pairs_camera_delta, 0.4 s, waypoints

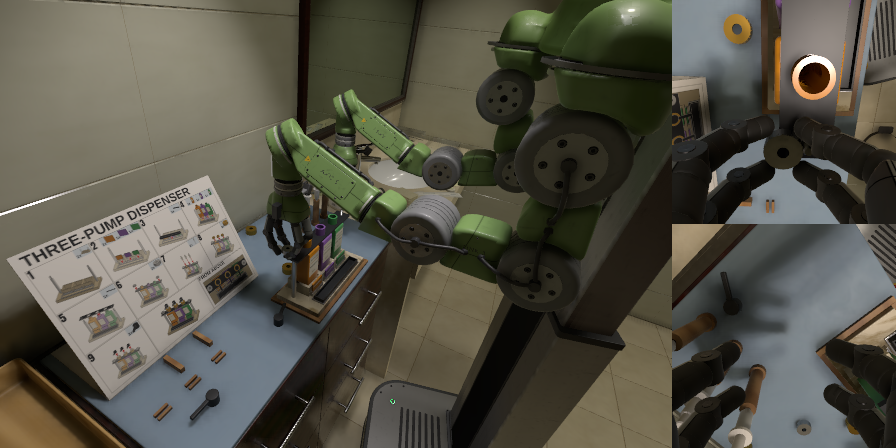R 14 -108 1067, -8 85 52, 39 51 -77, 60, tips 18 -38 146, 18 38 146, -18 38 146, -18 -38 147. L -112 56 792, -8 85 53, 88 31 -37, 13, tips 18 14 147, 18 -15 147, -18 -14 147, -18 15 147. Base. Camera 650, 8 -85 -52

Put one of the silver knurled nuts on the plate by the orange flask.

R: position x=+0 y=+0 z=+0 grip=+1 thumb thumb_x=+0 thumb_y=+0 thumb_z=+0 index index_x=+0 index_y=+0 index_z=+0 middle middle_x=+0 middle_y=+0 middle_z=+0 ring ring_x=+0 ring_y=-1 ring_z=+0 | L: position x=+0 y=+0 z=+0 grip=-13 thumb thumb_x=+0 thumb_y=-10 thumb_z=+0 index index_x=+0 index_y=+9 index_z=+0 middle middle_x=+0 middle_y=+9 middle_z=+0 ring ring_x=+0 ring_y=-9 ring_z=+0 | base forward=+0 left=+0 turn_left=+0.0
